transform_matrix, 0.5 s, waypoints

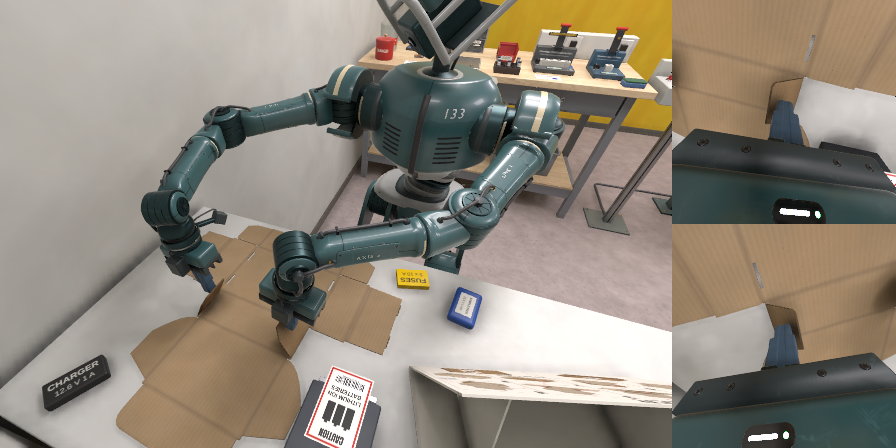R 554 -314 65, 0 14 -99, 0 99 14, 0. L 551 -104 64, 0 -14 -99, -2 99 -14, 0. Base. Camera 823 128 628, -67 -33 -66, -44 90 0
right matrix: -1.000 -0.003 -0.003 0.554 -0.004 0.991 0.135 -0.314 0.002 0.136 -0.991 0.065; gripper: 0.000
left matrix: -1.000 -0.019 -0.005 0.551 -0.018 0.990 -0.138 -0.104 0.008 -0.138 -0.990 0.064; gripper: 0.000
base: 0.000 0.000 0.000

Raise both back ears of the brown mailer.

right matrix: -1.000 0.001 -0.002 0.553 0.000 0.905 0.426 -0.282 0.002 0.426 -0.905 0.019
left matrix: -1.000 -0.016 0.005 0.552 -0.017 0.904 -0.426 -0.135 0.002 -0.426 -0.905 0.018
